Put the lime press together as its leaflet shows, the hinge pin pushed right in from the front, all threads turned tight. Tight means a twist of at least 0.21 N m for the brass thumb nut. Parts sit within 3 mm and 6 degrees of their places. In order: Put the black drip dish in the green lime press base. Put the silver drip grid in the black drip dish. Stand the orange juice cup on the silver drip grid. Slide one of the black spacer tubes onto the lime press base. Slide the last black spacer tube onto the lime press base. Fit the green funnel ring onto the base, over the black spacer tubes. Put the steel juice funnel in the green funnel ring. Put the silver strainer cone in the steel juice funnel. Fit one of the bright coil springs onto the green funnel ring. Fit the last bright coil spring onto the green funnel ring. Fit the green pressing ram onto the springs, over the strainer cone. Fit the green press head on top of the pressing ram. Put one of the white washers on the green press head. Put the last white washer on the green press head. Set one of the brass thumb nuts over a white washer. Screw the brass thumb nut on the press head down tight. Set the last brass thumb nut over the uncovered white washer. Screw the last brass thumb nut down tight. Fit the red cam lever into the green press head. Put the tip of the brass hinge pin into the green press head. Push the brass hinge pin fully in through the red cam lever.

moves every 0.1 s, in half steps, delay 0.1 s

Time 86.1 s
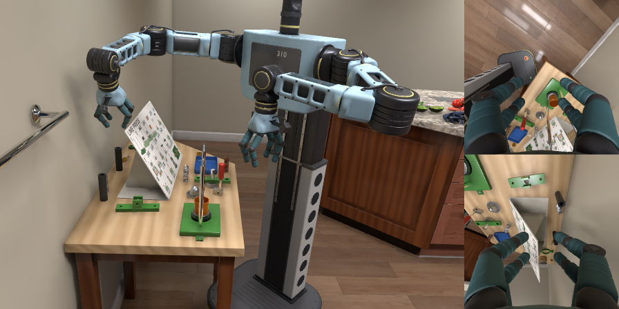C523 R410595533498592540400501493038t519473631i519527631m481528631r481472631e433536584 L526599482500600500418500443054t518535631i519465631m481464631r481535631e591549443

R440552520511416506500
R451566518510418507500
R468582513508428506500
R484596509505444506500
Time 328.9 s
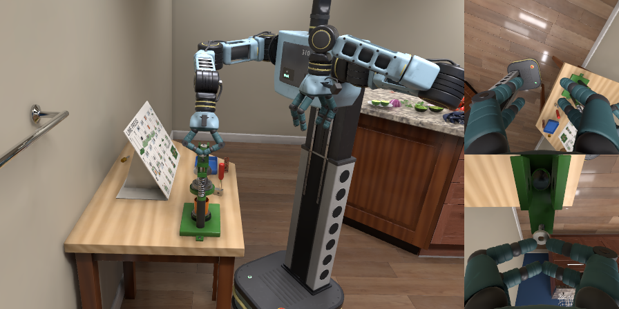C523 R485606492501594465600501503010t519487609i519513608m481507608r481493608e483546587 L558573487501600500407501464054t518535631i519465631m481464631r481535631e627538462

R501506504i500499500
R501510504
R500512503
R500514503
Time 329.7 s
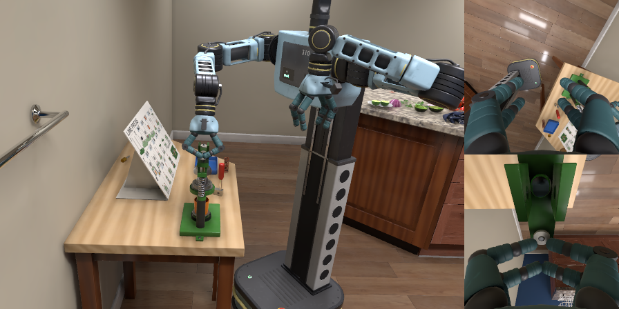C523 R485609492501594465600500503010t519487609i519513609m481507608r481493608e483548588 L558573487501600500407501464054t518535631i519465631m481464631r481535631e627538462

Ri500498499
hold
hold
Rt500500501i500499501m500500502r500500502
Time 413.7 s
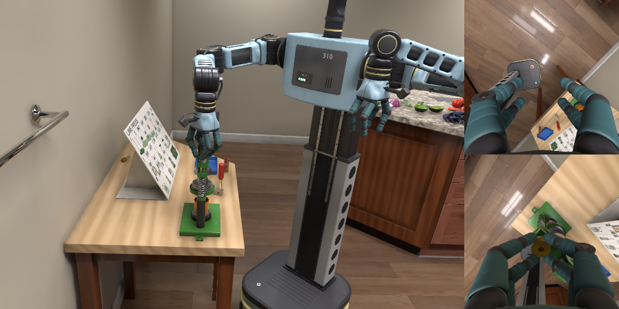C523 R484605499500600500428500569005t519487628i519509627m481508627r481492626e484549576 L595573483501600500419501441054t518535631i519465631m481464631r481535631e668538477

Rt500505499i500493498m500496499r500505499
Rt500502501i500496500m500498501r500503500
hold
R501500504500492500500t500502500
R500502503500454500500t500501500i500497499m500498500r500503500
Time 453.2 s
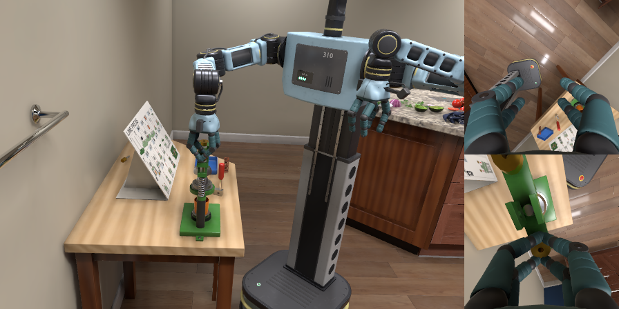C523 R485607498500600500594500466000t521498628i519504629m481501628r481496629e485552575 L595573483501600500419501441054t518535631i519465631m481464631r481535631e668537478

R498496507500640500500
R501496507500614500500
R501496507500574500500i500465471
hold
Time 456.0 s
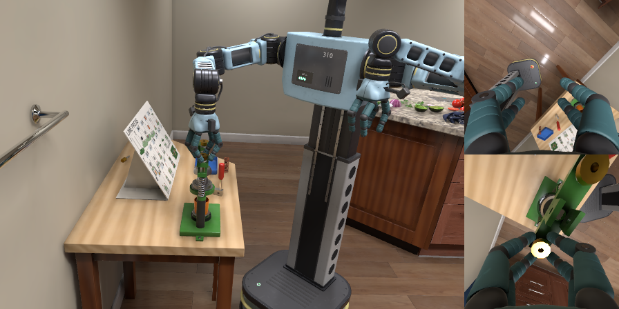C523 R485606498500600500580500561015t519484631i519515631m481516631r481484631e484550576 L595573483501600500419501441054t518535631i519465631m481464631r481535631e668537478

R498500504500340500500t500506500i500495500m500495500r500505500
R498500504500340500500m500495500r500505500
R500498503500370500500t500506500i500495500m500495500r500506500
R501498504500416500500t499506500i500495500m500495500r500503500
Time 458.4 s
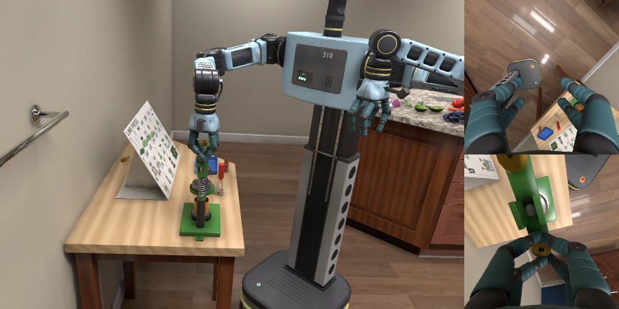C523 R484606498500600500599500487000t521495630i519504630m481510632r481504626e485551575 L595573483501600500419501441054t518535631i519465631m481464631r481535631e668537478

Ri500464470
hold
hold
Rt498519488i500469477m500465475r500522484
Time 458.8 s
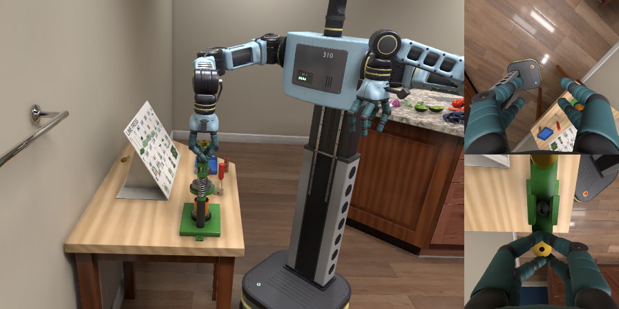C523 R484606498500600500600500506000t521497629i519506630m481509632r481502626e485551575 L595573483501600500419501441054t518535631i519465631m481464631r481535631e668537478

Rt498504496i500488492m500484490r500504497
Rt498490501i500506500m500503498r500486504
Rt498487502i500510501m500507499r500482505
Rt499490502i500511502m500506500r500480506
Rt499494501i500512502r500479506
R501500504t499498501i500508502r500485504
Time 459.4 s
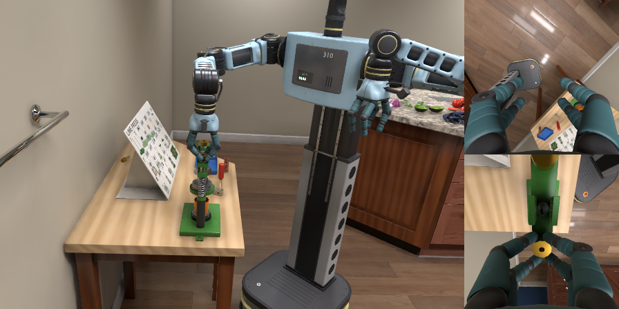C523 R484606498500600501600500507011t519485631i519512630m481514631r481490629e485551575 L595573483501600500419501441054t518535631i519465631m481464631r481535631e668537478

Ri500502500r500497501
Ri500498500r500504499
Rt500501500r500506499
hold
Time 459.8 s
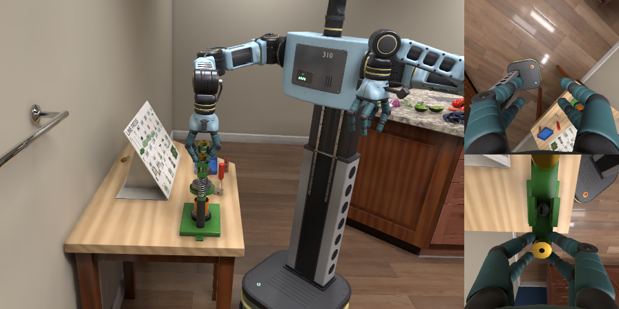C523 R484606498500600501600500507019t518483632i519518631m481516631r481479632e485551575 L595573483501600500419501441054t518535631i519465631m481464631r481535631e668537478

hold
hold
R500482503
R501464504500498500500t500494500i500505500m500506500r500495500
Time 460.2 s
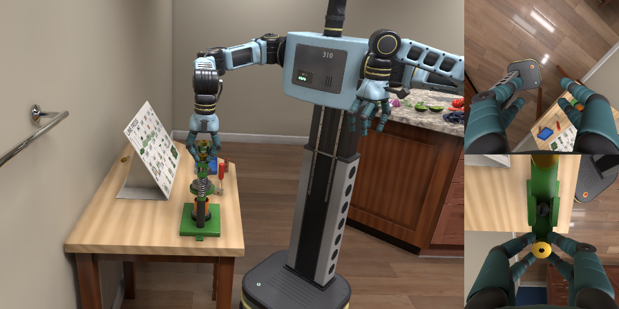C523 R484606498500600501600500507016t518484631i519516631m481516631r481483631e485551575 L595573483501600500419501441054t518535631i519465631m481464631r481535631e668537478

R500438506500494500500t500489500i500511500m500511500r500489500
R501424510500486500500
R503424521500470500500
R508432536500452500500
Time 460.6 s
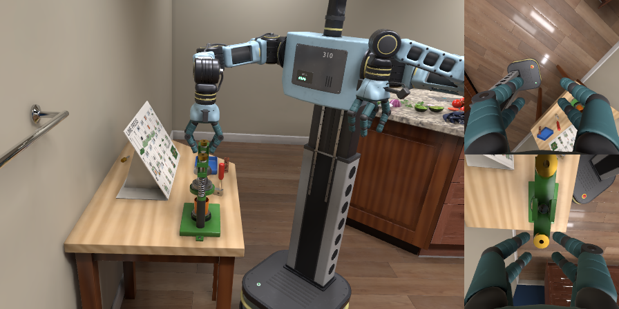C523 R484598499500600501599500512035t518474631i519525631m481525631r481474631e484548575 L595573483501600500419501441054t518535631i519465631m481464631r481535631e668537478

R512450557500436500500
R515466573500426500500
R519486586501422499500
R520500593501420499500
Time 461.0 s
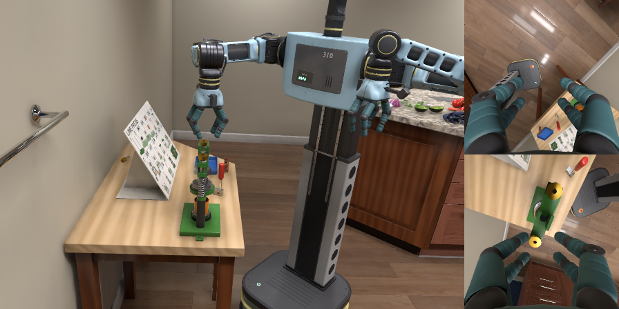C523 R486590507499600500590501543038t518473631i519527631m481527631r481473631e480544581 L595573483501600500419501441054t518535631i519465631m481464631r481535631e668537478

R522512594501418499500
R522518594501418499500
R522522594501416499500
R523524593501418499500
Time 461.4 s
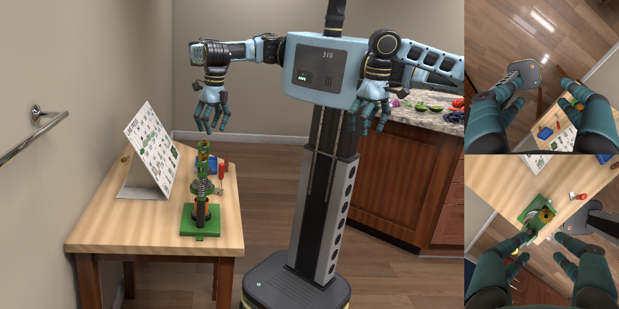C523 R489591521499600499564501577038t518473631i519527631m481527631r481473631e475545594 L595573483501600500419501441054t518535631i519465631m481464631r481535631e668537478

R523526593501418499500
R523526593501418499500
R523528593501416499500
R523530593501416499500
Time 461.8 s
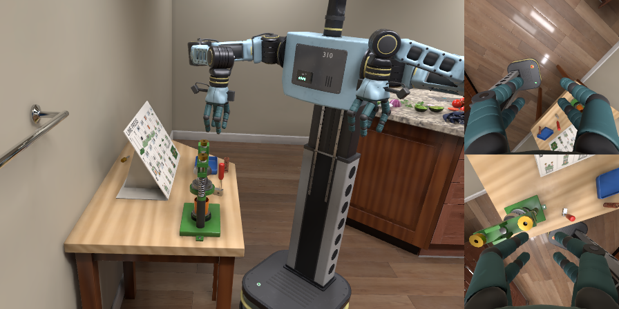C523 R493595534499600499525502597038t518473631i519527631m481527631r481473631e473547607 L595573483501600500419501441054t518535631i519465631m481464631r481535631e668538478

R522534591503418500500
R522538589503418500500
R521544584503418500500
R519552580501418499500
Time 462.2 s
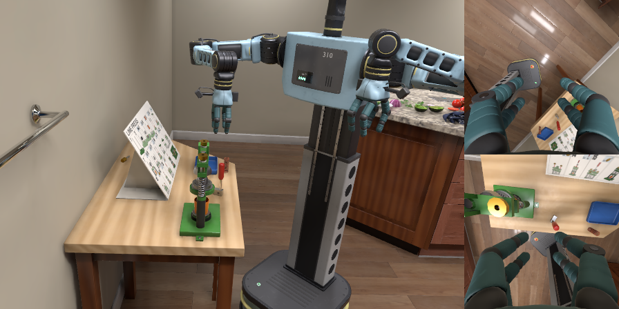C523 R496600548499600499480501598038t518473631i519527631m481527631r481473631e473548620 L595573483501600500419501441054t518535631i519465631m481464631r481535631e668538478

R517560571501418499500
R516566564501418499500
R515574554501418499500
R512580546501418499500
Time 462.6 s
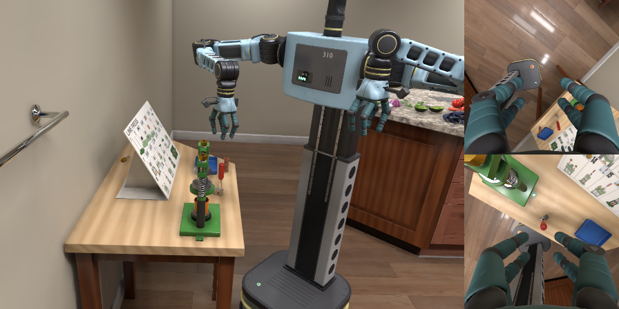C523 R498610559500600499440500580038t518473631i519527631m481527631r481473631e475549631 L595573483501600500419501441054t518535631i519465631m481464631r481535631e668538477

R510586534500418500500
R507588526500422500500
R505582517500438500500
R504572510500458500500e500516492
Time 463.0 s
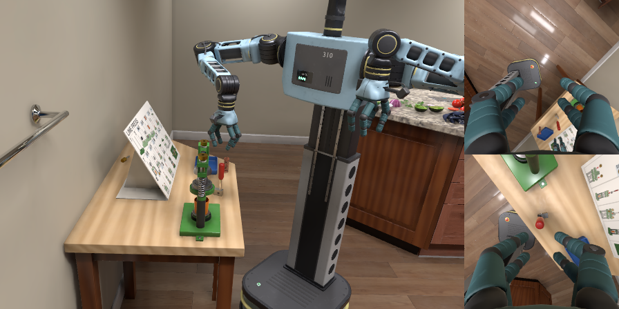C523 R500623564500600500412500547038t518473631i519527631m481527631r481473631e477552636 L595573483501600500419501441054t518535631i519465631m481464631r481535631e668538477

R503554506
R501534501499490501500
R501518501
hold
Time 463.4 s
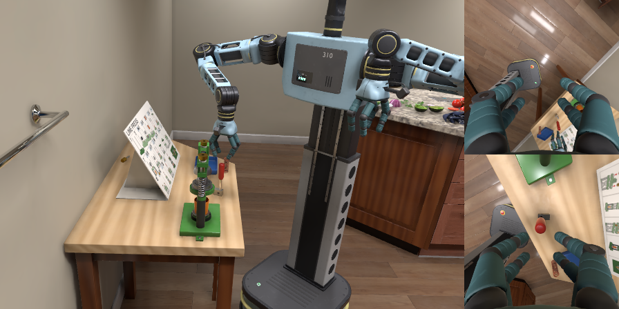C523 R500632565500600500406500535038t518473631i519527631m481527631r481473631e477554634 L595573483501600500419501441054t518535631i519465631m481464631r481535631e668538477

hold
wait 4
R501500499
hold
hold
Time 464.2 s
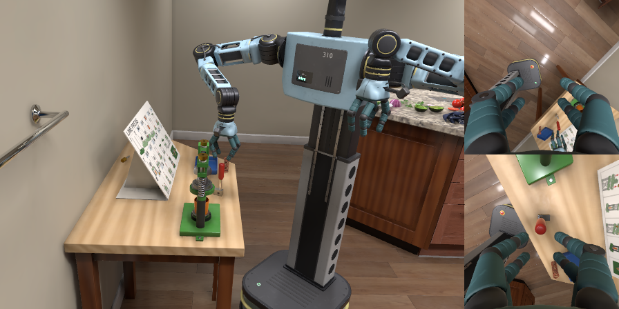C523 R500633565500600500406500534038t518473631i519527631m481527631r481473631e477554634 L595573483501600500419501441054t518535631i519465631m481464631r481535631e668538477

hold
hold
R501522501
R501542501t500506500i500495500m500495500r500506500
R501556501
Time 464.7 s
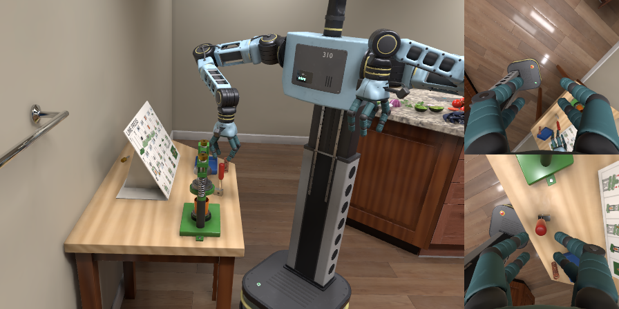C523 R500634564500600500406500534038t518473631i519527631m481527631r481473631e477555634 L595573483501600500419501441054t518535631i519465631m481464631r481535631e668538477

R503554503t500506500i500495500m500495500r500506500
R503538503500500500500t500506500i500495500m500495500r500506500
Rt500506500i500495500m500495500r500506500
Rt500506500i500495500m500495500r500506500
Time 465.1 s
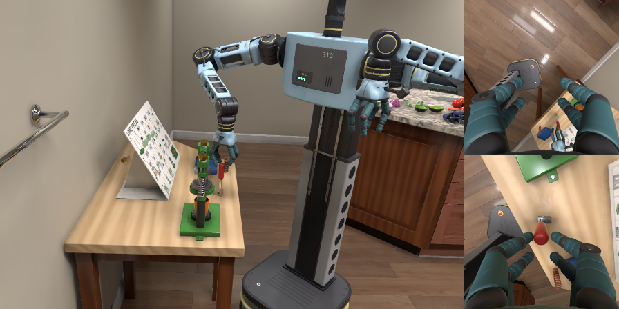C523 R500642565500600500406500535023t518482632i519521631m481520631r481480631e477558632 L595573483501600500419501441054t518535631i519465631m481464631r481535631e668538477

Rt500500499i500495500m500495500r500506500
Ri500499500m500495500r500506500
Rm500495500r500506500
Rm500495500r500506500
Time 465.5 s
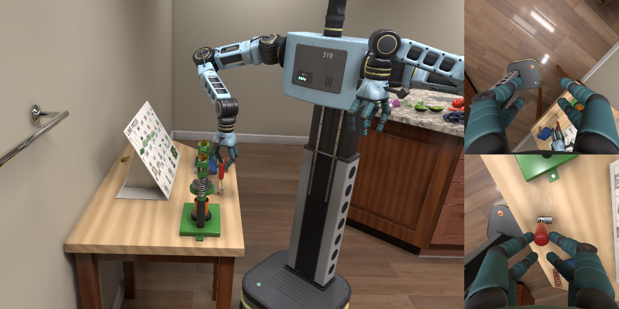C523 R500642565500600500406500535020t518482631i519518632m481515631r481487631e477558632 L595573483501600500419501441054t518535631i519465631m481464631r481535631e668538477

Rm500495500r500506500
Rt500499500m500495500r500506500
Rm500495500
Rm500495500
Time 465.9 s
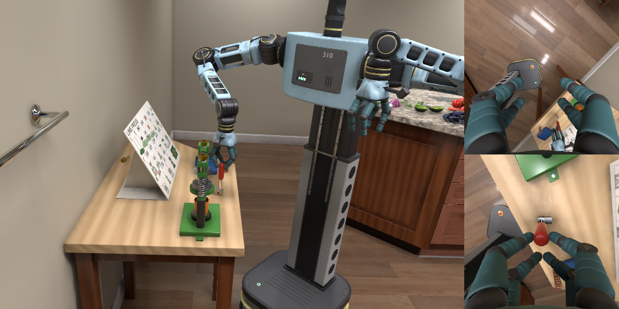C523 R500642565500600500406500535021t518481631i519518631m481509631r481494632e477559632 L595573483501600500419501441054t518535631i519465631m481464631r481535631e668538477

Rt500504499i500492498m500494497r500507497
Rt500513496i500480492m500483490r500519489
Rt500519492i500470485m500473482r500529481
Rt500520491i500470483m500471481r500530479
Ri500470483
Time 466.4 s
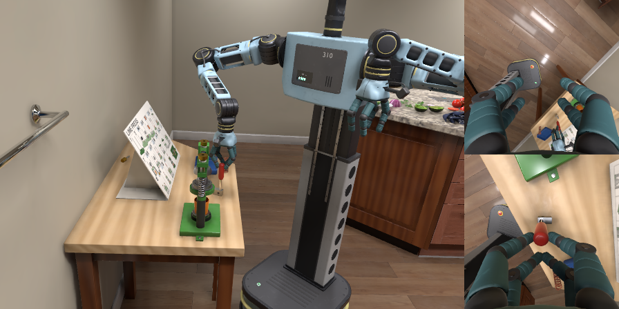C523 R500642565500600500406500535016t518484630i519515631m481506630r481496631e477559632 L595573483501600500419501441054t518535631i519465631m481464631r481535631e668538477

hold
hold
R500494500 L501494501
R500480500e499480499 L501482501e499482499
R500462500e499462499 L501462501e499464499
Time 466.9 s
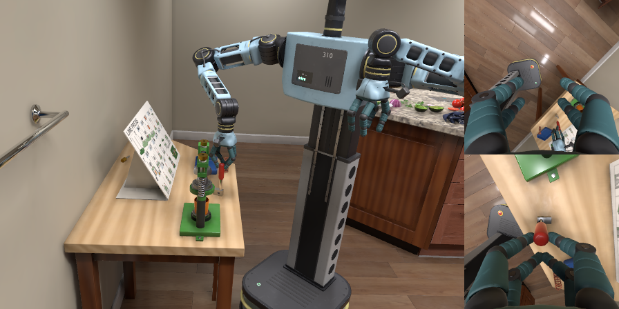C523 R500642565500600500406500535015t518484630i519515631m481506630r481496631e477559632 L595572483501600500419501441054t518535631i519465631m481464631r481535631e668538477

R501444501e500446500 L501446501e499448499
R501436501e500438500 L503438503e499440499
R501438501e500438500 L503440503e500438500
R501452501e500450497 L503454503e500448500
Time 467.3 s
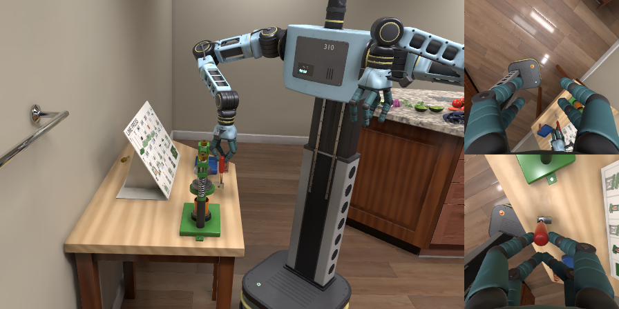C523 R500634564500600500406500535015t518484630i519515631m481506630r481496631e477552632 L595564483501600500419501441054t518535631i519465631m481464631r481535631e668531477

L501472501
hold
hold
hold
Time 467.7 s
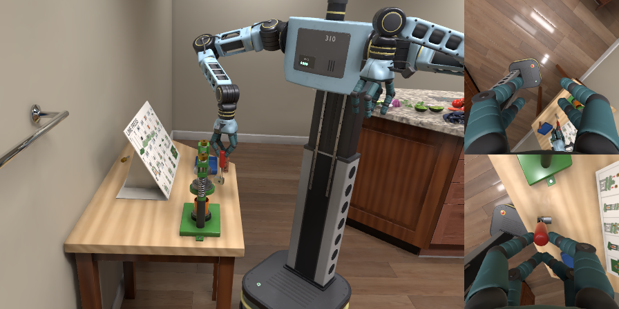C523 R500630564500600500406500534015t518484630i519515631m481506630r481496631e477546631 L595560483501600500419501441054t518535631i519465631m481464631r481535631e668525477

hold
R499464490500512500500
R495430477500524500500
R492394461500536500500
R491374454500544500500
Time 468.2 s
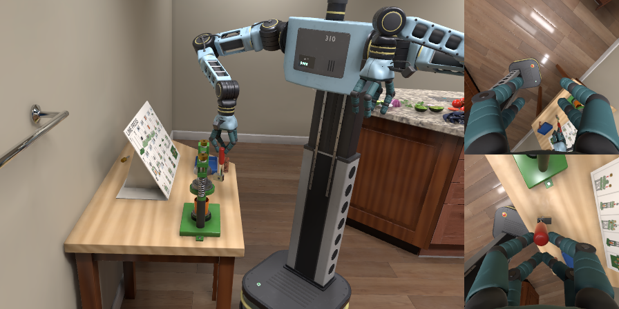C523 R500624562500600500409500541015t518484630i519515631m481506630r481496631e477545631 L595560483501600500419501441054t518535631i519465631m481464631r481535631e668525477

R489364447500548500500
R489360447500550500500
R489358447500550500500
R489356447500550500500e485460448
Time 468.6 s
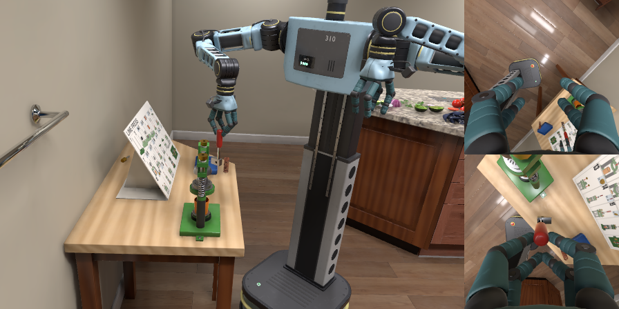C523 R498603554500600500422500563015t518484630i519515631m481506630r481496631e475540628 L595560483501600500419501441054t518535631i519465631m481464631r481535631e668525477

R488358446500550500500e487458439
R488358443500550500500e489452432
R487362436500550500500
R486366429500550500500
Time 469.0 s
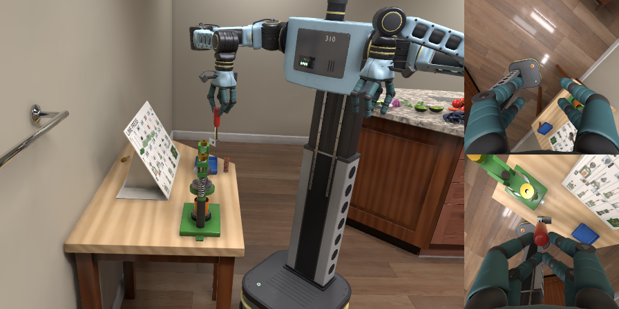C523 R496582546500600500442501581015t518484630i519515631m481506630r481496631e473534620 L595560483501600500419501441054t518535631i519465631m481464631r481535631e668525477

R483376417500550500500
R482388407500548500500e510438398
R480412399501546501500e517438397
R479434397500542503500
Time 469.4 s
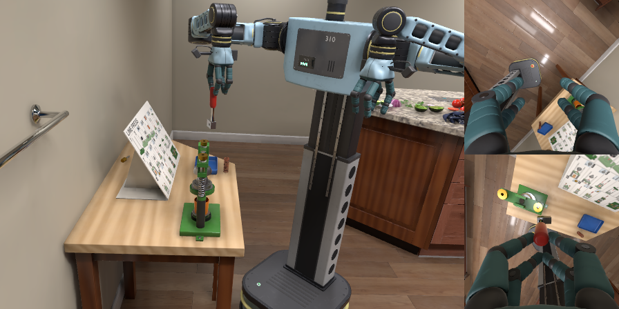C523 R493563532501600500465500594015t518484630i519515631m481506630r481496631e473527606 L595560483501600500419501441054t518535631i519465631m481464631r481535631e668525477

R480466404499538501500
R482494416497534503500
R486526434497530503500
R488550454497528503500
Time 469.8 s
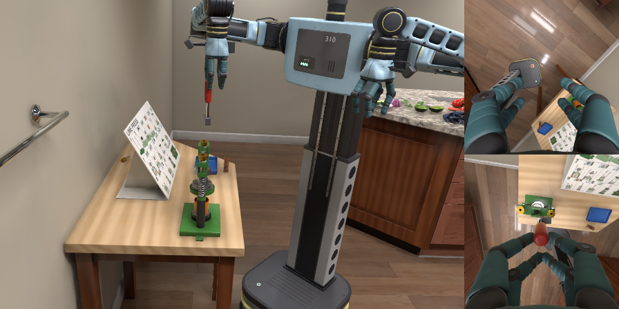C523 R490557517501600501486499599015t518484630i519515631m481506630r481496631e476520592 L595560483501600500419501441054t518535631i519465631m481464631r481535631e668525477

R493564474499520501500
R496566490
R499550499
R500528503499502501500
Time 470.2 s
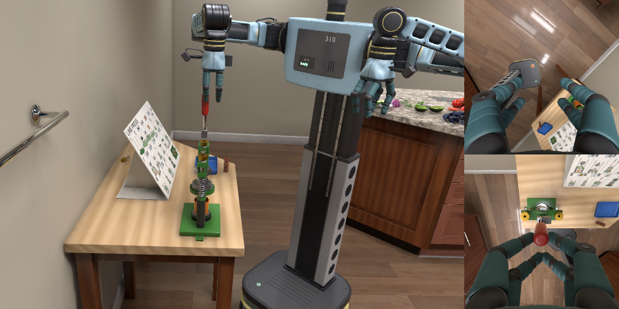C523 R489566512500600501496499600015t518484630i519515631m481506630r481496631e478523587 L595560483501600500419501441054t518535631i519465631m481464631r481535631e668525478

hold
hold
hold
hold
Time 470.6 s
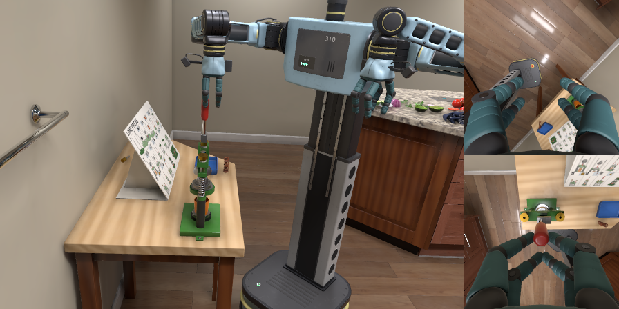C523 R489569512500600500497500600015t518484630i519515631m481506630r481496631e477525587 L595560483501600500419501441054t518535631i519465631m481464631r481535631e668525478

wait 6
R501500504
R501504504
R501508504
R500510503
R500512503
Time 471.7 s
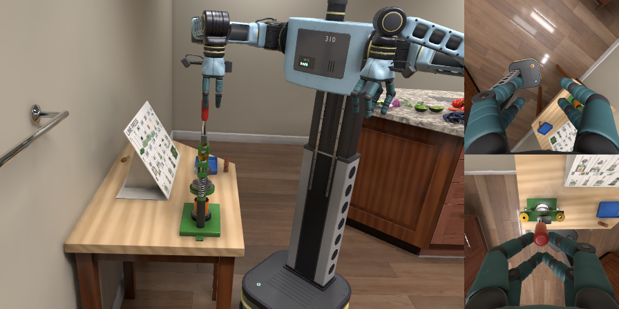C523 R489570512500600500497500600015t518484630i519515631m481506630r481496631e477525587 L595560483501600500419501441054t518535631i519465631m481464631r481535631e668525478

R500512503
R501512504
R501512504
R501514504
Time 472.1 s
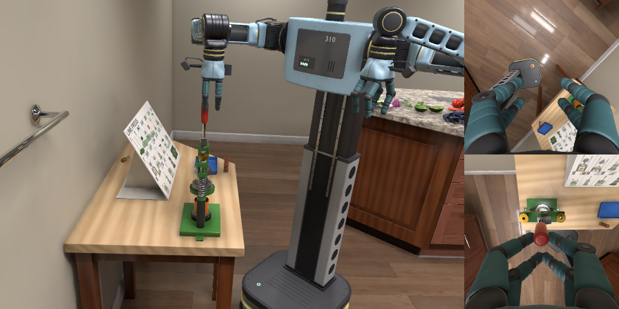C523 R489571512500600500497500600015t518484630i519515631m481506630r481496631e477526588 L595560483501600500419501441054t518535631i519465631m481464631r481535631e668525478

R500498503
hold
hold
R498498504
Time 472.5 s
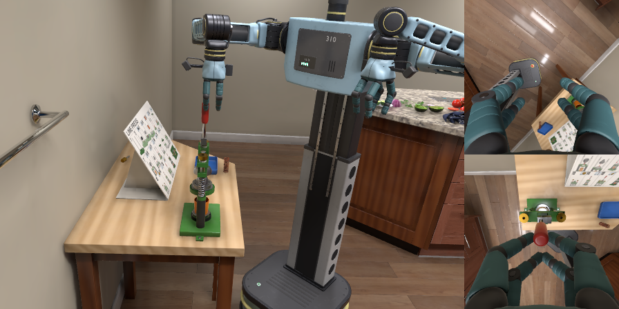C523 R489572512499600500497500600015t518484630i519515630m481506630r481496631e477526587 L595560483501600500419501441054t518535631i519465631m481464631r481535631e668525477

hold
hold
hold
hold
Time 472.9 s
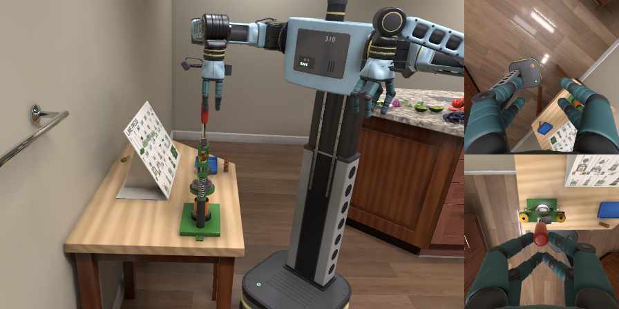C523 R489571512500600500497500600015t518484630i519515630m481506630r481496631e477526588 L595560483501600500419501441054t518535631i519465631m481464631r481535631e668525478

hold
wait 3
R501496504
R503492506
hold
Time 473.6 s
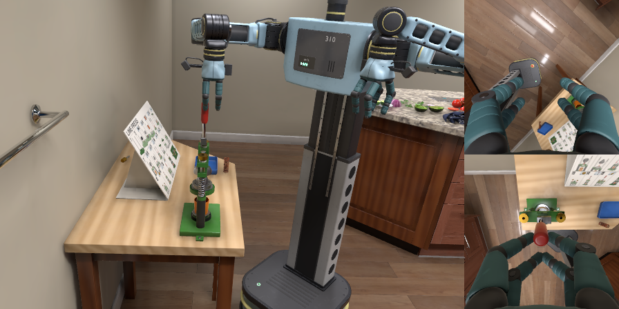C523 R489571512500600500497500600015t518484630i519515630m481506630r481496631e477526588 L595560483501600500419501441054t518535631i519465631m481464631r481535631e668525478

hold
R501498504
R500504503
R500508503
R500512503
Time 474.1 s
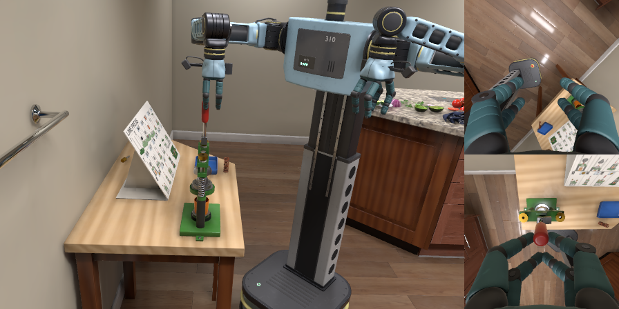C523 R489571512500600500497500600015t518484630i519515630m481506630r481496631e477526588 L595560483501600500419501441054t518535631i519465631m481464631r481535631e668525478

R501512504
R501512504
R501512504
R500512503
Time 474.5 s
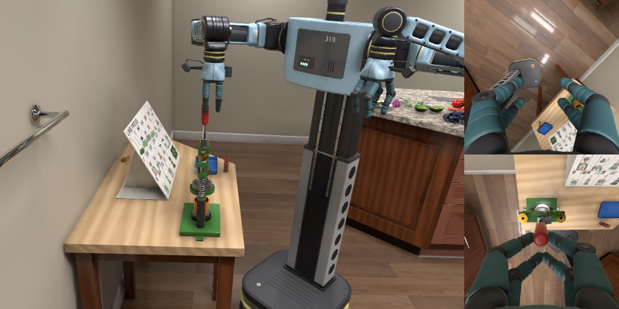C523 R489573512500600500497500600015t518484630i519515630m481506630r481496631e477527588 L595560483501600500419501441054t518535631i519465631m481464631r481535631e668525478

R500512503
R500512503
R500512503
R500512503
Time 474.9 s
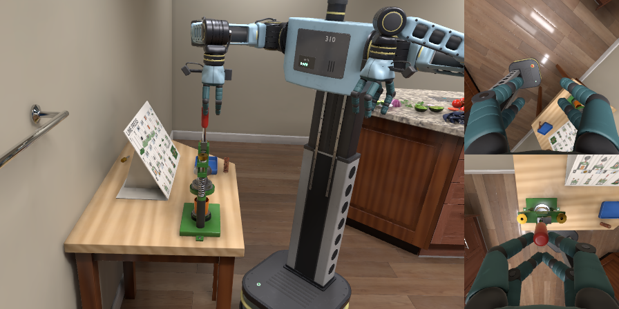C523 R489575512500600500497500600015t518484630i519515630m481506630r481496631e477527588 L595560483501600500419501441054t518535631i519465631m481464631r481535631e668525478

R501512504
R501512504
hold
hold
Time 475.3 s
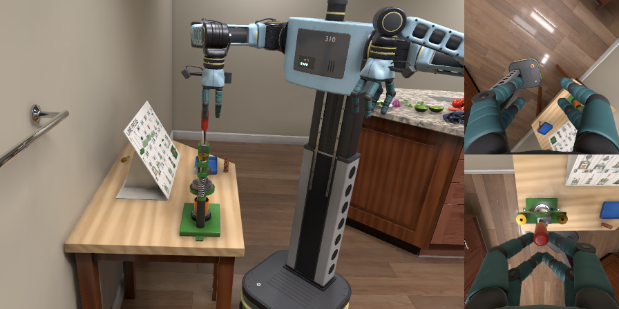C523 R489577512500600500497500600015t518484630i519515630m481506630r481496631e477528588 L595560483501600500419501441054t518535631i519465631m481464631r481535631e668525478

hold
R500502503t500516494i499475488m500477486r500524485
Rt500506498i500490496m500491495r500510495
Rt500499500i500501500m500501500r500499500
Rt500497500i500503500m500503500r500497500
Rt500495500i500504500m500504500r500495500
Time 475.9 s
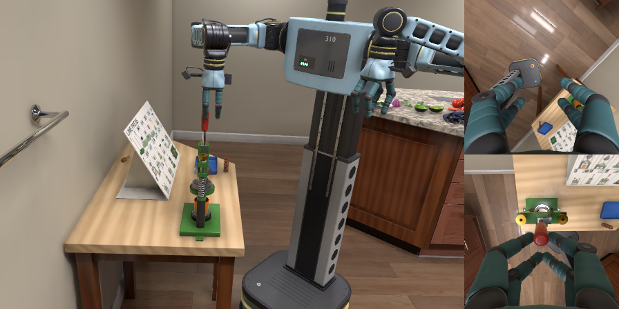C523 R489578512500600500497500600019t518482630i519517631m481508631r481495631e477529588 L595560483501600500419501441054t518535631i519465631m481464631r481535631e668525478

Rt500489500i500510500m500515500r500481500
Ri500508500m500515500
Rt500497501i500504500m500512500
Rt500502500i500501500
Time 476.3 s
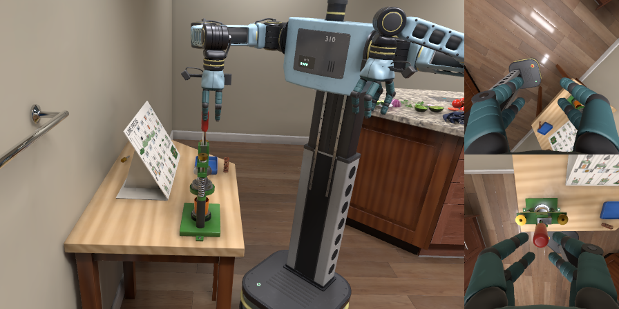C523 R489578512500600500497500600037t518472630i519525631m481521631r481479631e477529588 L595560483501600500419501441054t518535631i519465631m481464631r481535631e668525477

Rt500503500
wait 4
R501498504
hold
hold
hold
R501484504
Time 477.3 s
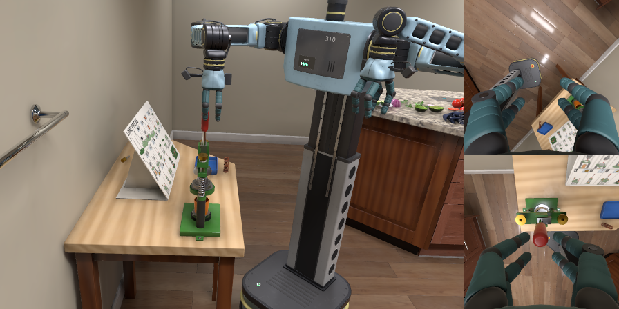C523 R489578513500600500497500600034t518475631i519525631m481525631r481475631e477529588 L595560483501600500419501441054t518535631i519465631m481464631r481535631e668525478

R500466503
R500440503
R500426506
R501428516
